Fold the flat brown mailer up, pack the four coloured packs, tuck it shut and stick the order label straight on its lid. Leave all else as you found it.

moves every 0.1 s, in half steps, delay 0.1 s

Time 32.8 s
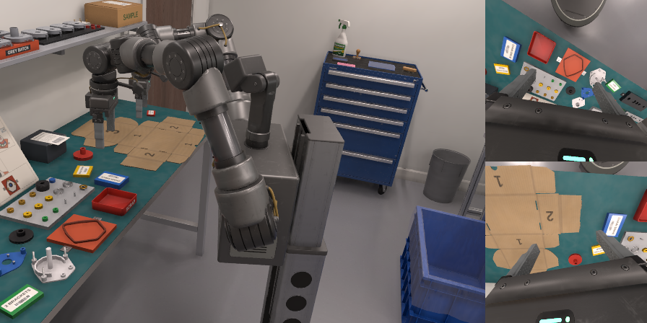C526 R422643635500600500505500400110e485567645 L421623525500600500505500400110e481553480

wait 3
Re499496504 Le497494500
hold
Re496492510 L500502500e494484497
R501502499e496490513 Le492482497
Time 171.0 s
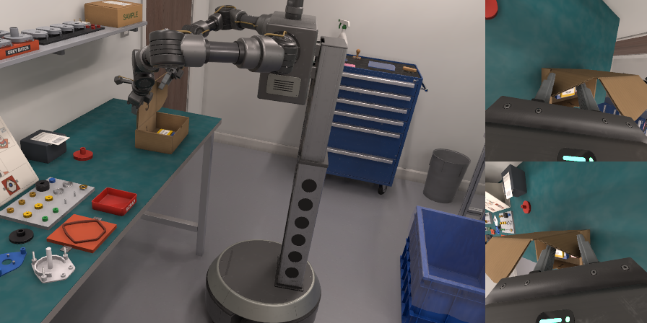C526 R424649725457579456503550586042e487576805 L413649660475578557527449582042e454568568

R507500493497542500500 L508500506500460500500
R506500492499540499500 L508500506501460499500
R503500494500524500518 L504500504501476499518
R500500500500492500500 L499500499500508500500
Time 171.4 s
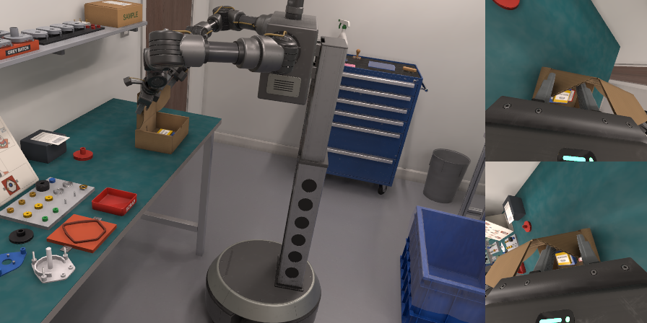C526 R426649723446578469527551582042e484576802 L415649661461578548503449586042e453569570

R496500504500468500500 L493500496500532500500
R494500508500460500500 L490498496500540500500e507498485
R494498508500458500500 L493498496500540500500e503492494
R496496510500458500500 L493496493500542500500
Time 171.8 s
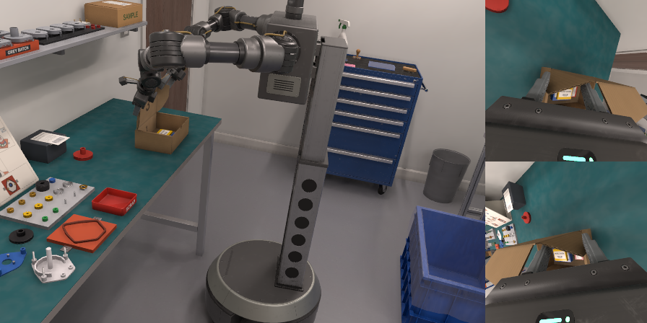C526 R425649724453578459510551586061e486577804 L413649660471579555521449584060e454569569

R501486518500466500500 L495486483500536500500
R511470531500478500500 L499470467500522500500
R516464537494488494540 L502464459503510494540
R515472533485496487540 L504472463510504485540
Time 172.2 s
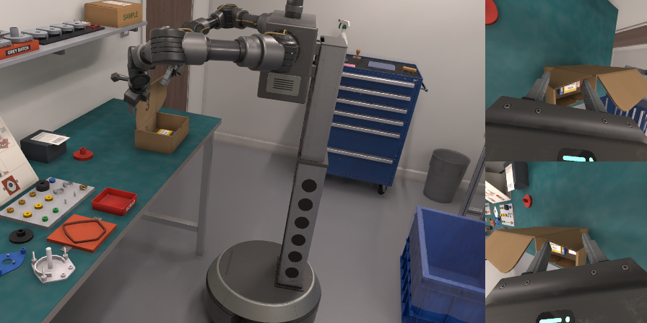C526 R425645729463578450492551586061e490574808 L412645655483579559537449578060e455566566

R508482523478500480540 L500482475515500475540
R503488511476500478536 L499490487516500471540
R499490501475500477500 L497490500518500469535
R499488490474500478500 L501488510516500471500
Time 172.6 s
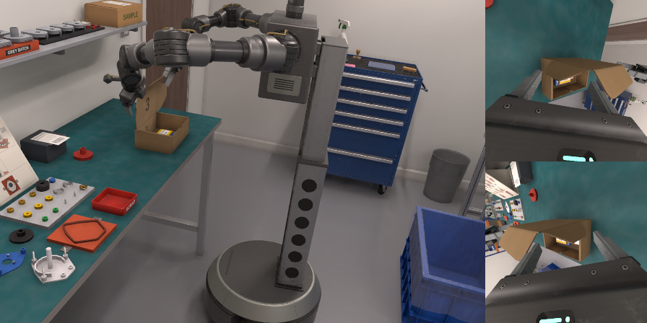C526 R427641733474574438499564577101e494574812 L413641651497574567528436572097e458566562

R500486486474500478500 L505486514516500471500
R502484487475500480500 L507484513516500471500
R500484492475500480500 L505484509516500471500
R500484494475500480500 L501486504516500471500
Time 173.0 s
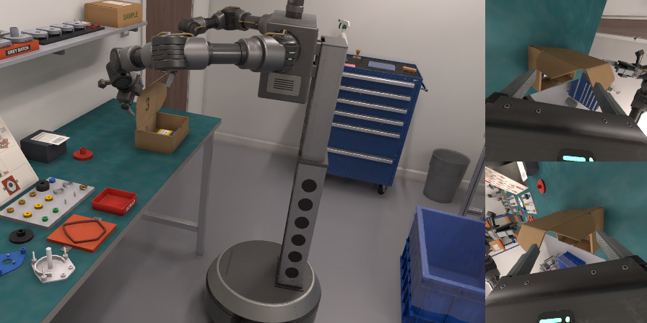C526 R427638731484565425509576564110e494577811 L413638653511565575513424564110e457570564

R500490497481500483500 L500488500512500478500
R500494500490500490500 L500494500506500489500
hold
hold
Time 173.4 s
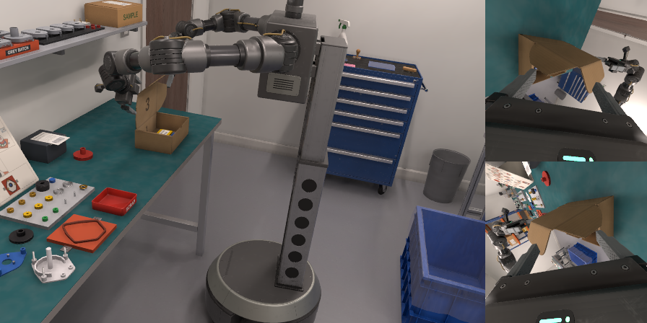C526 R427637730491557419517582555110e493579811 L413636654519557579503419558110e456573566

hold
R502500490 L501500510
R502502482 L502500520
R502502479 L502500523
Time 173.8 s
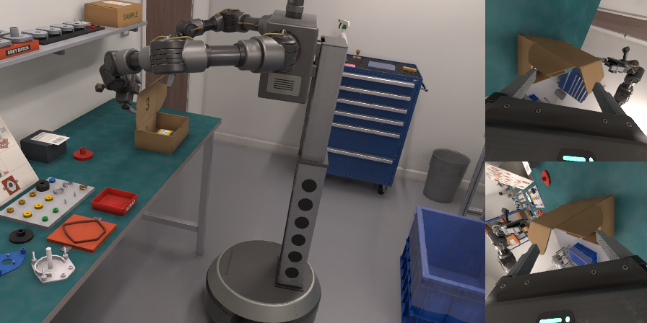C526 R427637729491557419517581555110e493580810 L414636655519558580503419558110e455573566

R499500484 L503500517501500499500
R500498489497500494500 L505500511500500494500
R504498490496502487500 L510500507499500487500
R510500487496500482500 L514500509496500482500
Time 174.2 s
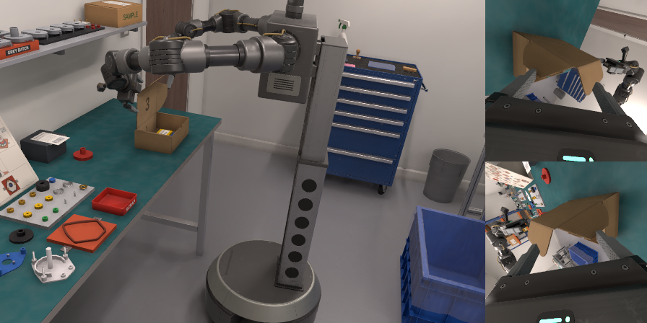C526 R428637726492557418520581555110e492580809 L414636658521557579501419558110e454574568

R513502485496500479500 L518502510496500479500
R513502479496500479500 L522502515496500479500
R513502476496500479500 L524504519498500477500
R512502469496500479500 L524502524498500477500
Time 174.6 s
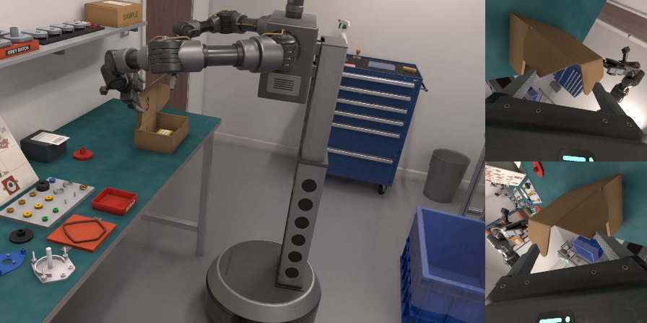C526 R430637723500556417532579553110e489581807 L418637660529556578489421561110e453574571

R509504466495500480500 L524502527499502479500
R504502463495500483500 L519502534499502482500
R501500460496500484500 L515502538497500486500
R494498459e479498476 L511498543497500491500
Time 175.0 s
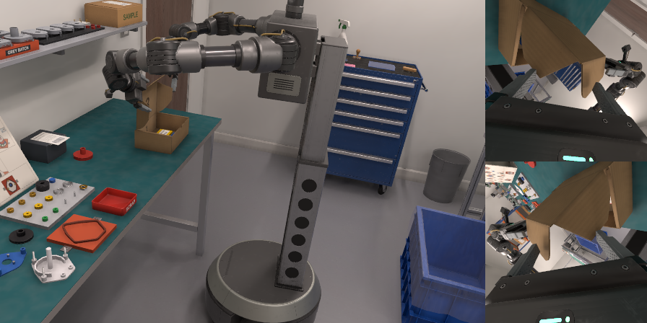C526 R431638716508553415542575551110e485583802 L422637666537553576479425562110e451576576

R491496459499500496500e479498476 L505494543e491502525
R492494472 L502494531e495500518
Le498498507
hold
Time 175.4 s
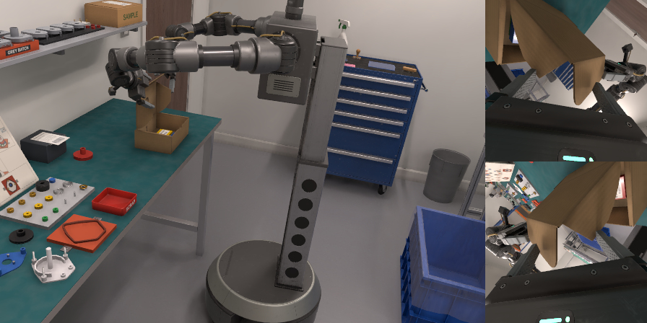C526 R430637710510552415545574551110e481583798 L423637673539553576477426563110e449577581

hold
hold
R489514497507496499500 L491514505493504501500
R479528495517492497500 L481528510484508501500
R472534494521490496500 L474534514479510504500
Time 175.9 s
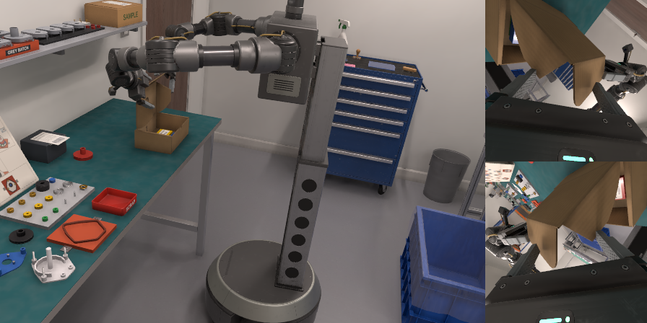C526 R430638710510554416544573552110e480582796 L423637673539554575477427565110e448576583

R476534495521490499500 L479534512480510508500
R499530493517494514500 L501528507488506520500
R524526491512498530500 L526522498499502531500
R540522492509502538500 L538518491506500538500
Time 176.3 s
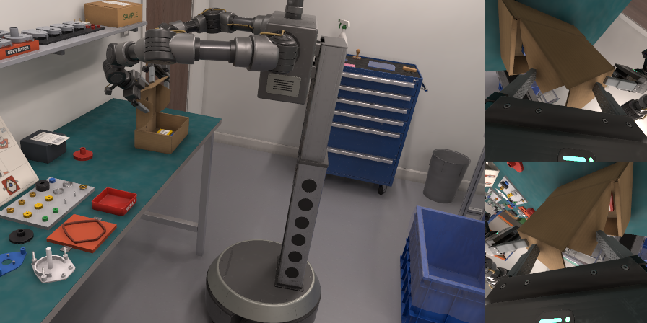C526 R425644708514564425539566564110e474578787 L420644675540565565486435574110e446573594

R541524491509502541500 L541522491509500541500
R535528494508502540500 L534524492508498540500
R533530494508500537500 L533526494506498535500e518508444
R540534492505500523500 L537530492504500524500
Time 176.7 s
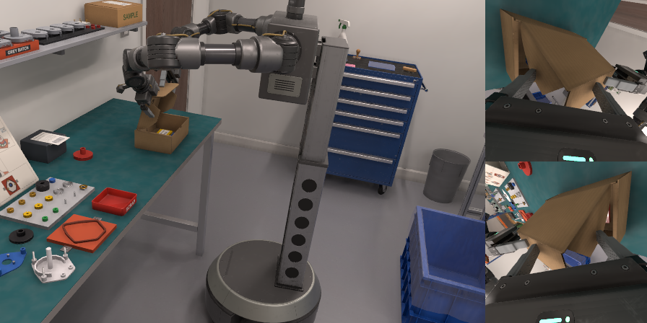C526 R433648707494570428520571568110e482581798 L428647674520570568506430571110e450574578

R544538491 L543534492
R544544491 L543540492
R540548492 L540544492
R534552495503502497500 L533548494
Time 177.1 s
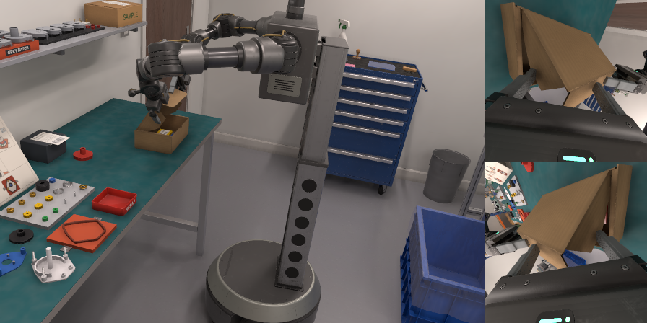C526 R442653705487569429511572569110e486586803 L436653672512571570514429569110e453577572

R527550496 L526546495
R514536497 L514532497
hold
hold
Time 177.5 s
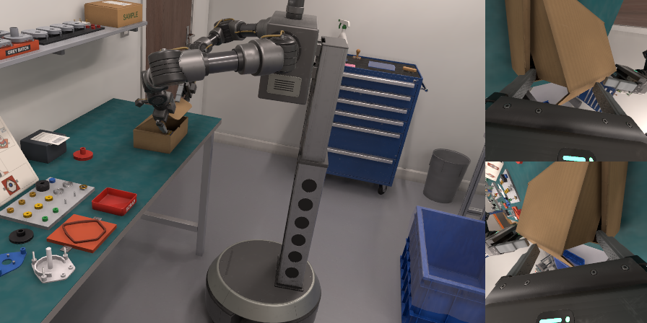C526 R448661704487570429512572569110e488591803 L442661671513571570514429569110e454583570

hold
hold
hold
L493504496
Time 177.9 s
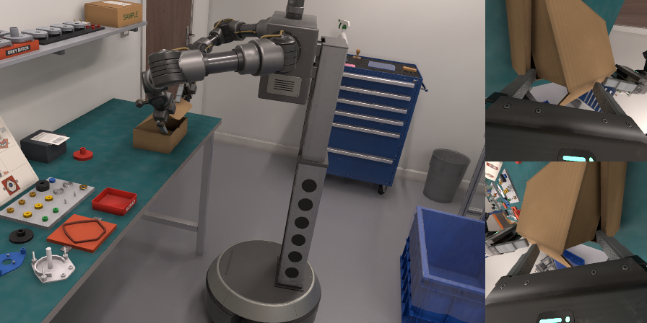C526 R448661704487570430512572569110e488591803 L442661671513571569513429570110e454583570

R497504503503504497500 L489506491500502500500
R498498513506520486500 L489514491
R501488521509536472500e497470506 L493522496
R501482527511544465500e494466503
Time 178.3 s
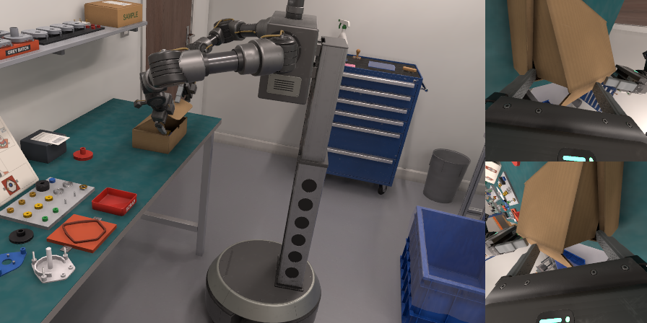C526 R448661705486571431518570569110e488591803 L441662670514570570515429569110e454583570

R501480524511544465500e492464500
R497480517511544465500
R494480508512544463500
R492478500512546463500
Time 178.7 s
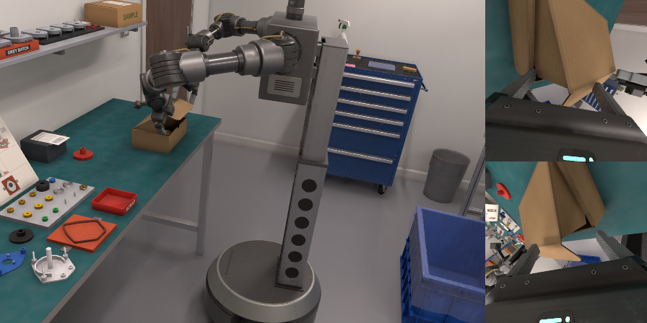C526 R449657710485580441554556562110e486584803 L441663670513570570515429569110e454584570

R490478493511546465500
R489478488511546465500
R489480486509544463500
R488478484509544463500
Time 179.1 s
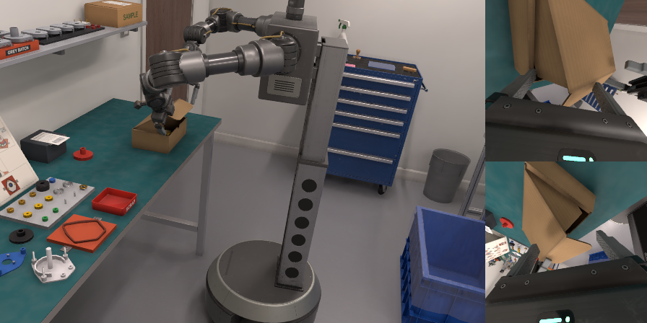C526 R448653709488587452583535543110e480577797 L441663670513570570515429569109e454584570

R488480484511544465500
R489480483511546465500
R489484483511546465500
R489488483511546465500
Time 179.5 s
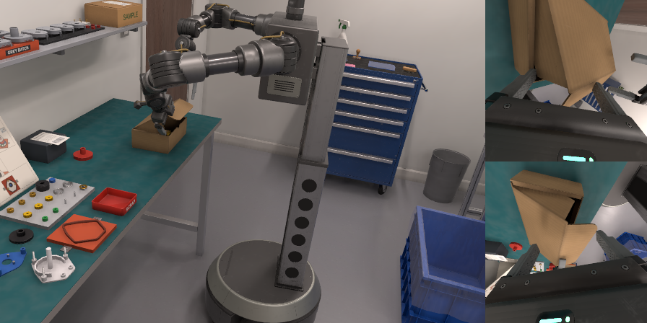C526 R446648705497592460598510516110e474572787 L441663670514570570515429569109e454584570

R490494481511542465500e476484449
R486508469508534473500
R482522456505524482500
R481540452
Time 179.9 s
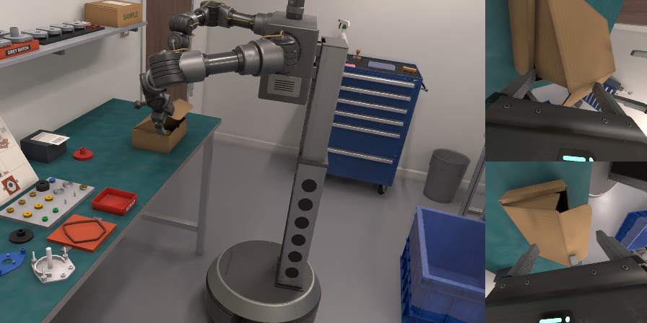C526 R445646701508594466598487486110e469570777 L441663670514570570515429569109e454584570

R482546459501504496500
R486542469
R491530479
R493516490
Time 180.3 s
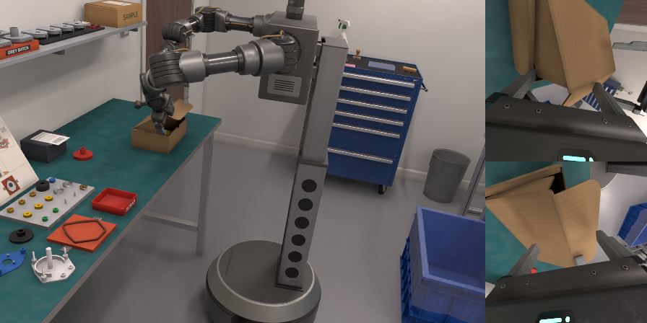C526 R442655692511594467596482481110e465575766 L441663670514570570515429569109e454584570

hold
hold
hold
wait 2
R494502500
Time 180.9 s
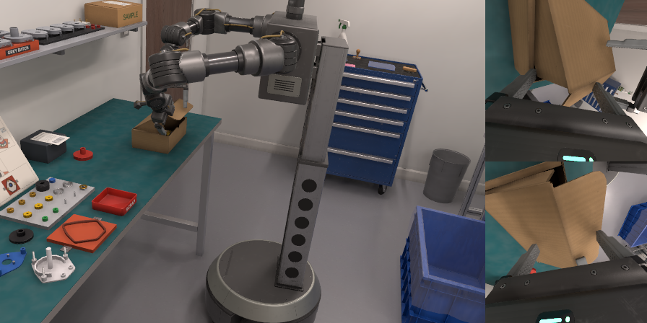C526 R441656691510594467597483481110e465577765 L441663670514570570515429569109e454584570

hold
R494504500
hold
hold
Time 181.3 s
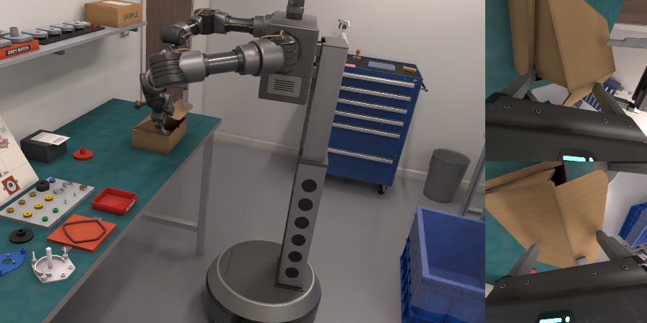C526 R441657691510594467597483481110e465577765 L441663670514570570515429569109e454584570

hold
R493518501
R487534501500500503489
R486536503501500510500
R486524503502498520476 L497514500
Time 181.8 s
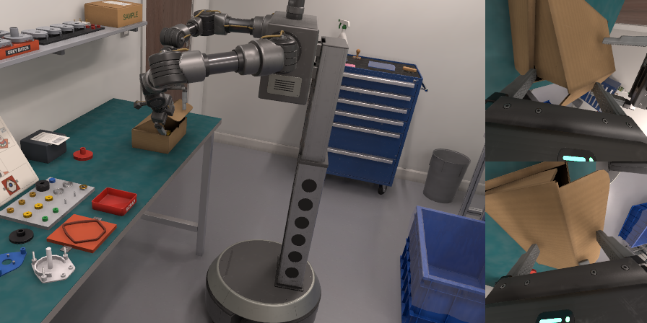C526 R440660691510594467597483481110e465579764 L441663670513571570515429569109e454584570

R486518503504500524500
R486516503505500523486
R480510502505500520500
R483508503504500516500
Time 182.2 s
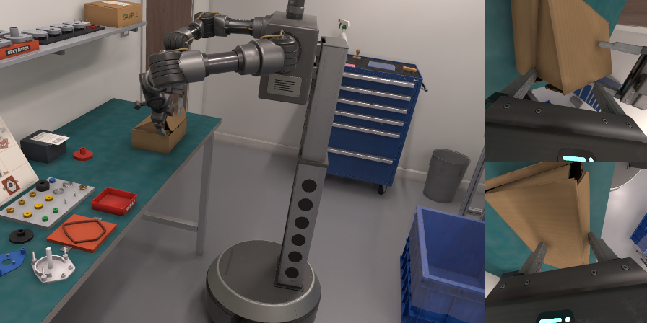C526 R438663691495595469598498481075e465581766 L441663670513571569514430570109e454584571

R486506503503500511500
R490508501501500507500
R494510500501500510500
R497514500503500514503e501502504
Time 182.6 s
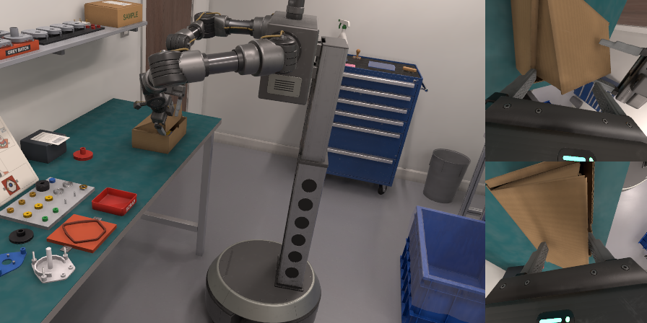C526 R436664692488595471598506481074e465581766 L441663670513571569514430570109e454584571

R500520500503500517500
R503522500504500518508
R506524500504500518500
R506522500504500516500
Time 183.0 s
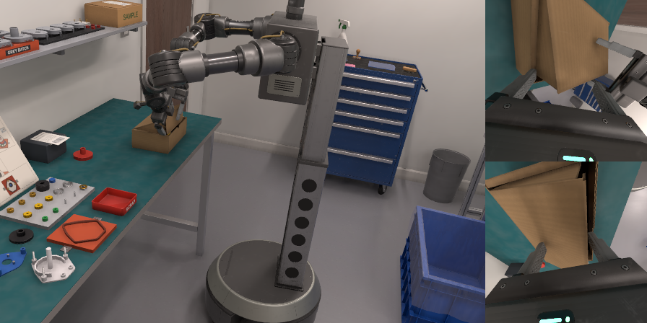C526 R437668691479594473597516482082e466583767 L441663670513571569514430570109e454584571

R503516500501500510500
hold
hold
hold
